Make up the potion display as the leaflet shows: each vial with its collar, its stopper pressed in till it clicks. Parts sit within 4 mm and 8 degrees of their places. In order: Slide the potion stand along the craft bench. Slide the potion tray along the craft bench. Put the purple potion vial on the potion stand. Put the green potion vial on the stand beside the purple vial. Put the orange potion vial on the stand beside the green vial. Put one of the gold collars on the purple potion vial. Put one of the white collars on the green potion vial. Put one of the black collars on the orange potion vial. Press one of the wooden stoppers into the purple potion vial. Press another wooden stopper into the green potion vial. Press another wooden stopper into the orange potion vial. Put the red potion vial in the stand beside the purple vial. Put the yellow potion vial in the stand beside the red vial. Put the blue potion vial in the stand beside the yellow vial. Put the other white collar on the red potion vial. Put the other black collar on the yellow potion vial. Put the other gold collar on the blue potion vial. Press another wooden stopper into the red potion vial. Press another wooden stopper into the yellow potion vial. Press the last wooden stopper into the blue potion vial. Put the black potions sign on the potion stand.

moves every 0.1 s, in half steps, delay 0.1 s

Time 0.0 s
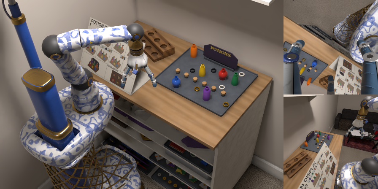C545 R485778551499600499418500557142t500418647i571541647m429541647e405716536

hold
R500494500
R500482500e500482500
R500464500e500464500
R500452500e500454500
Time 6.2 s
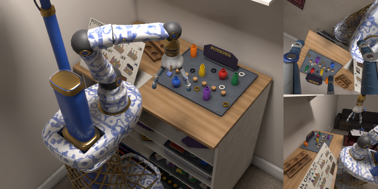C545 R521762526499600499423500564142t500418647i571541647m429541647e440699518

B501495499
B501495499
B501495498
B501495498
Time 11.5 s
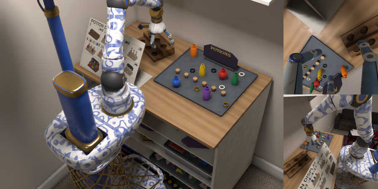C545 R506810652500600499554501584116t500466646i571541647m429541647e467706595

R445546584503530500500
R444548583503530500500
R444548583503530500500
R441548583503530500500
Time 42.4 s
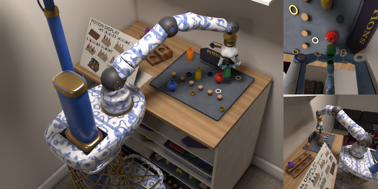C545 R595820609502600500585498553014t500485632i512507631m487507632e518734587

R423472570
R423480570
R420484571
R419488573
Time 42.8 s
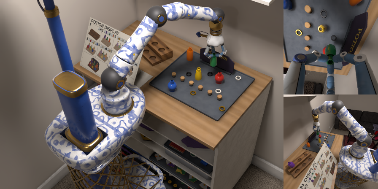C545 R579813624501600500585499553014t500485632i512507631m487507632e506725593

R420490571
R420494571
R422496572
R421498574
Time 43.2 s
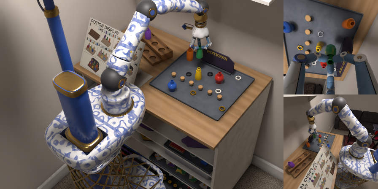C545 R562812640501600500585499553014t500485632i512507631m487507632e496720598

R419498573500498503500
R420500571
R422500572
R422502572e460510533
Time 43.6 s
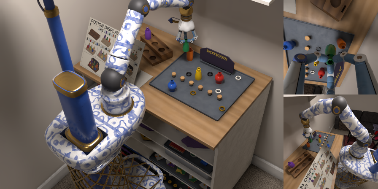C545 R545811656500600500584500554014t500485632i512507631m487507632e487720604

R420504571
R421504569
R423506570i492494495m509494494
R422508572
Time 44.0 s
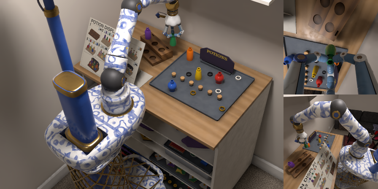C545 R528812671500600500584500553014t500485632i512507631m487507632e479722610

R420512571
R421520569502500501500
R429528565
R449536547
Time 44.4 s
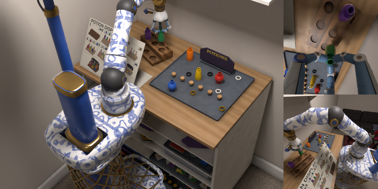C545 R511815686500600500585500553014t500484632i512507632m487507632e473729618

R471538526
R487524511
hold
hold
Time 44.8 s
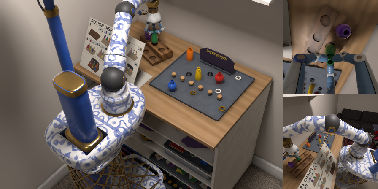C545 R504822693500600500585500553014t500484632i512507632m487507632e470736622

hold
hold
R500504500
R501508498
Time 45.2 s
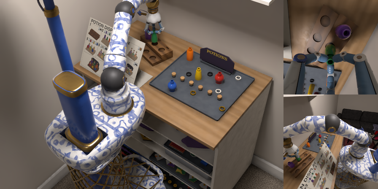C545 R503822693500600500585500553014t500484632i512507632m487507632e470735622

R500510497
R500510497
R500510497
R500510497
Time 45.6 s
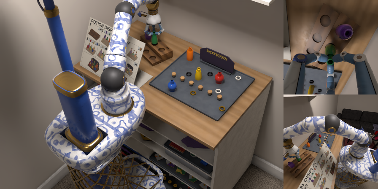C545 R503825693500600500585500553014t500484632i512507632m487507632e470736622

R498510499
R500510500
R500510500
R500510500
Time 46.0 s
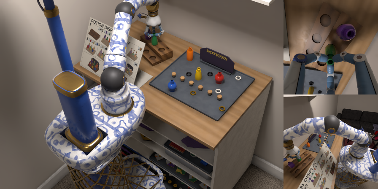C545 R503827693500600500585500553014t500484632i512507632m487507632e470736623

R500510500
R500510500t500507495i492495494m508493494
R500510500
R500510500
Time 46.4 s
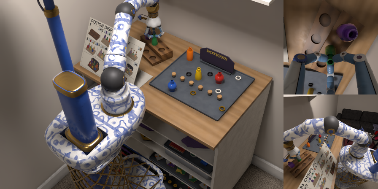C545 R503829693500600500585500553014t500484632i512507632m487507632e471737623

hold
R500498500
hold
hold
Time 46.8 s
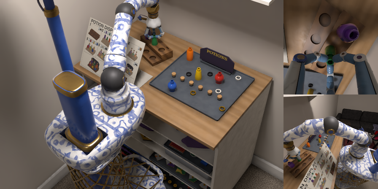C545 R503830693500600500585500553014t500484632i512507632m487506632e471738623

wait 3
R501498498t500506497i494496496m507495495
Rt500502499i497498499m503498499
R500496500t500499500i501500500m499500500
R500496500i501501500m499501500
R500496500t500498499i502501499m499501499
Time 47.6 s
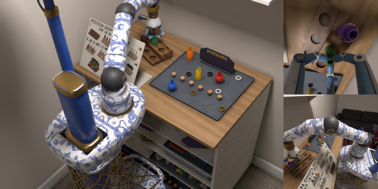C545 R503830693500600500585500553015t500483632i513507632m486507632e471738623

R500494500t500498499i502501499m498501499
R498484499t500495500i505503500m495503500
R503476495t500492501i508505501m492505501
R527470482500504500500t500494501
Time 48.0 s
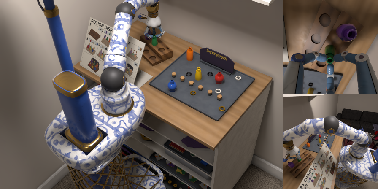C545 R503828693500600500585500553021t500480632i515509631m484508632e471737623

R554470469500510500500
R576480458498512499500
R589490450497514500500m500501500
R594496447499514502500
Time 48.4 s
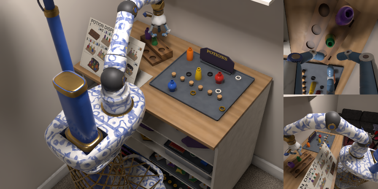C545 R513822687500600500587500549036t500474633i522513633m477512633e475733620

R594500447500514500500
R591502447498514499500
R591504447498514499500
R593510448500514500500
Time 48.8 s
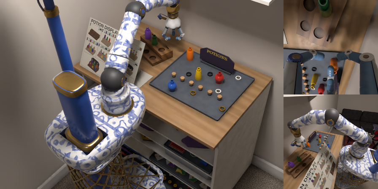C545 R533822676500600500592500539036t500474633i522513633m478513633e484732616

R586518451500514500500
R565526463501510498500
R543532477501506498500
R523522489
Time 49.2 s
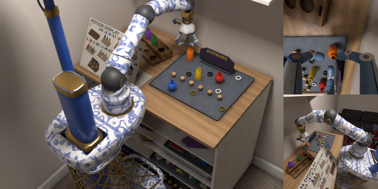C545 R550826666499600500595501530036t500474633i522513633m478513633e494736613

R508508496498502499500
hold
hold
R502512504503500500500
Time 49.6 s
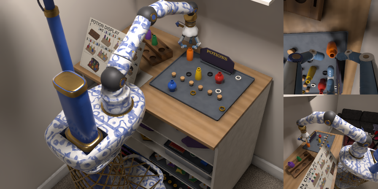C545 R553829664500600499596500529036t500474633i522513633m478513633e496738613

R505526506503498500500
R505532503
R502528501
R500516500
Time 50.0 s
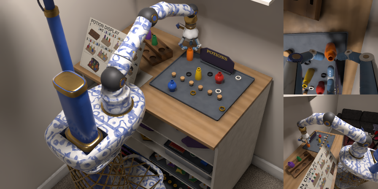C545 R554833665500600500596500530036t500474633i522513633m478513633e497740614

hold
hold
hold
Rt500505500i496498500m504497500
hold
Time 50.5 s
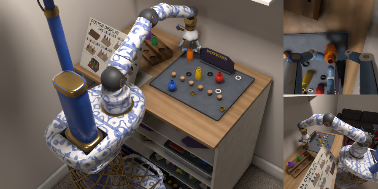C545 R554835665500600500596500530036t500474633i522513633m478513633e498741614

Rt500505500i496498500m505497500
Rt500503500i496497500m505498500
Rt500503500i496497500m505498500
Rt500503500i496497500m505497500
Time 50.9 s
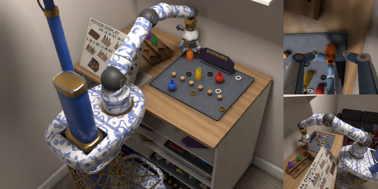C545 R554835665500600500596500530024t500480633i517510633m483510633e498741614

Rt500504500i495498500m505497500
Rt500504500i495498500m505497500
Rt500502500i499500500m500500499
Rt500502498i496498497m505497496
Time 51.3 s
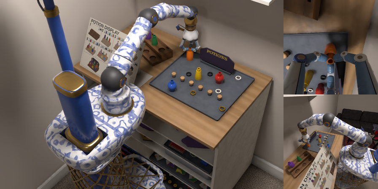C545 R554835665500600500596500530016t500484633i514508634m487508634e498741614

Rt500505496i492495494m509495493
Rt500507494i489493491m512493491
Rt500507495i490494492m511494492
Rt500505496i492496494m509495494
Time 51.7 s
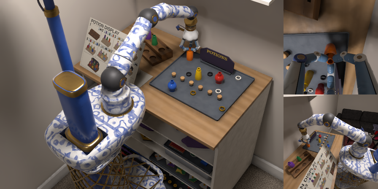C545 R554835665500600500596500530014t500484632i513507632m488507632e498741614

R500498500t500504498i493497496m507496496
R500496500
R497480500
R494452501i494497496
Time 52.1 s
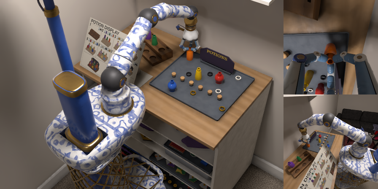C545 R554835665500600500596500530014t500484632i513507632m488507632e497741614

R482432504500498500500
R461424509500492500500t500505497i493496496m508495495
R438434515500488500500t500506496i492496495m509495494
R421454522499486502500i491495494m510494493
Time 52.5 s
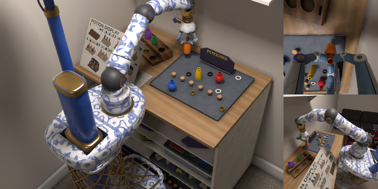C545 R548821667501600501594499533014t500484632i513507632m488507632e493734612

R411474525499484502500t500507496
R405490526499482502500e442472506
R403498527500482500500e444478507
R402502528500484500500
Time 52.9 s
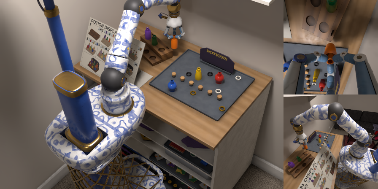C545 R529816672500600501590500544014t500484632i512507632m488507632e482725612

R419508524499486502500
R444518517499490502500
R469518510500494500500
hold
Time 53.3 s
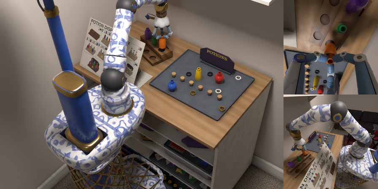C545 R514819677500600500585500552014t500484632i512507632m488507632e474723613

hold
R501500498
hold
R500502500
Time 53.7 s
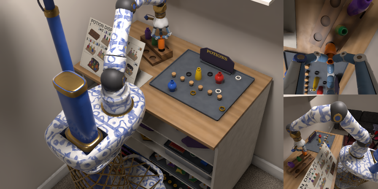C545 R513820677500600501585500553014t500484632i512507632m488507632e473723613

R500506500
R501508498499500502500
R501510498
R501510498
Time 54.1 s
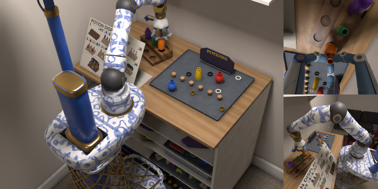C545 R513821677500600500585500553014t500484632i512507632m488507632e473724613

R500510497
R500510497
R500510500
R500510500
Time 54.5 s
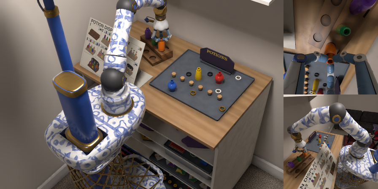C545 R513824676499600500585500553014t500484632i512507632m488507632e474725614

R500508500
R500508500
R500510500
R500510500
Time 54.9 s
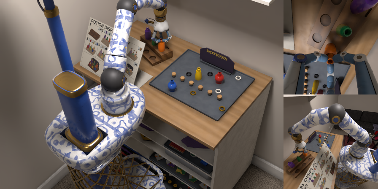C545 R513826677500600500585500553014t500484632i512507632m488507632e474726615

R500510500
R500508500
R500498500
hold
